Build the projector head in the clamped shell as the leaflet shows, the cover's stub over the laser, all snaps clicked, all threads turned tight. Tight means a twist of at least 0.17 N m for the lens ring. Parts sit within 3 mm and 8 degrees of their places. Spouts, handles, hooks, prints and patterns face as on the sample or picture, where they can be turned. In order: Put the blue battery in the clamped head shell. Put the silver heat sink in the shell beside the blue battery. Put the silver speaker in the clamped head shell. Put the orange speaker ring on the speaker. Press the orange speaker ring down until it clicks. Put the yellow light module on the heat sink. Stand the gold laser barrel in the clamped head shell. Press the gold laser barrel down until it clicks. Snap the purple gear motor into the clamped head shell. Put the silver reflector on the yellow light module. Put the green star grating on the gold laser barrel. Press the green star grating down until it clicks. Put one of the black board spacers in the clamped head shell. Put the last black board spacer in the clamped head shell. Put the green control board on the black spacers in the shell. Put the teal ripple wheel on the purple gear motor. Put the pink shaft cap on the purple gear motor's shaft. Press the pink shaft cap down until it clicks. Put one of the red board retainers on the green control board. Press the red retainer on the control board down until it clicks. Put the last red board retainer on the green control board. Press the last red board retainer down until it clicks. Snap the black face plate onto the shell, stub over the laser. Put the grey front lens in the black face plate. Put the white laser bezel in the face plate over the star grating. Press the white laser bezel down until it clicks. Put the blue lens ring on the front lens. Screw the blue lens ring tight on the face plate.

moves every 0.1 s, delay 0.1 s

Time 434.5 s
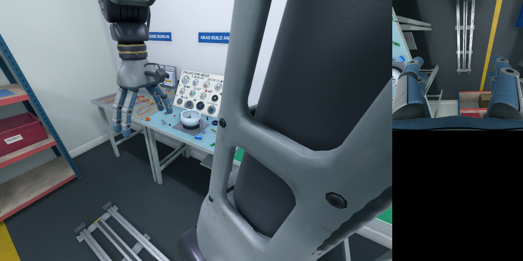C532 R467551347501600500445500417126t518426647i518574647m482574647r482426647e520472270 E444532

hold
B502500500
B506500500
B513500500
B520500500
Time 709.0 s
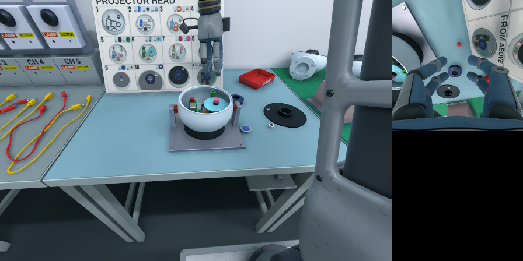C543 R517552384513599495528501596038t518473647i518527646m482527647r482473647e536475296 E496543

R499527497501532502500
R498521497501525501500
R499514499501517501500
R499507500501509501500
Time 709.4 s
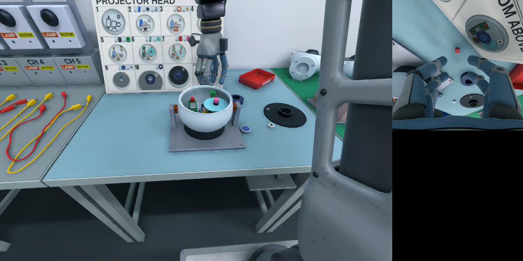C543 R516562382509599492566500575038t518473647i518527646m482527647r482473647e537476298 E496543

R500503499500504500500
R500501499500501500500
hold
hold
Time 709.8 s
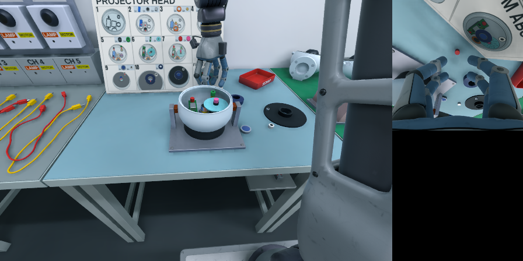C543 R516564382508599492570500571038t518473647i518527646m482527647r482473647e537476299 E496543

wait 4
R500503501t500504500i500497500m500496500r500503500
R500508501t500506500i500493500m500493500r500507500
R499513500i500490500m500490500r500510500
R499515500t500506500i500495500m500495500r500505500
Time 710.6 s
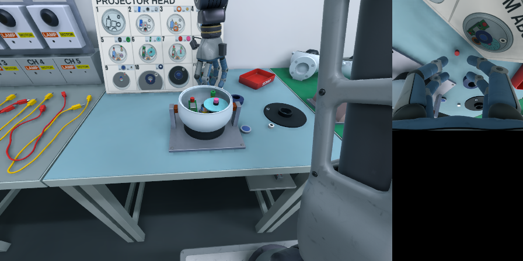C543 R516565382508599492570500571032t518476647i518525646m482524647r482475647e537476299 E496543

R500515500t500505500i500495500m500495500r500505500
R500514500t500505498i500495498m500494498r500506498
R500509500t500512495i500482493m500482493r500518493
Rt500501500i500499500m500499500r500501500
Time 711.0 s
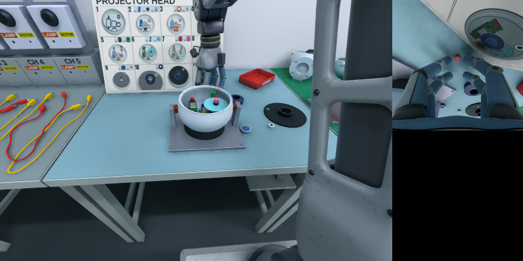C543 R516572382508599492570500571016t518484646i518516646m482515646r482484646e536477301 E496543

R500501500t500505499i500494498m500494498r500506498
Rt501496503i500507504m500509504r500492504
Rt501496502m500506502
R500500500t501494502i500507503
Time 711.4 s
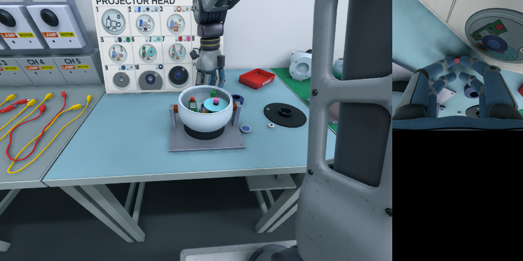C543 R516573382507599492570500571011t518486646i518513646m482512645r482488645e536477301 E496543

Rt500501501i500499501m500500501r500500501
Rt500506499i500494499m500496500r500505500
hold
Ri500497499r500502500
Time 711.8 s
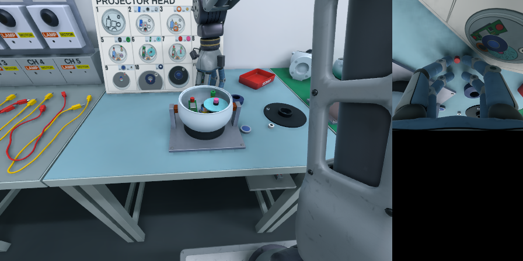C543 R516572382508599492570500571011t519486647i518513647m482513647r482487647e536477301 E496543

Rt500503499i500495498m500496499r500504498
Rm500497499
Rt500503499
hold
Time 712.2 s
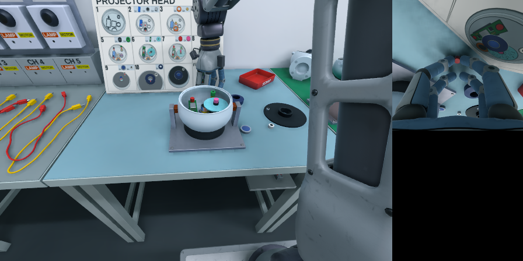C543 R516573382508599492570500571008t519488647i518512646m482510646r482491645e536477301 E496543

hold
R500494500
R500487499
R499481497
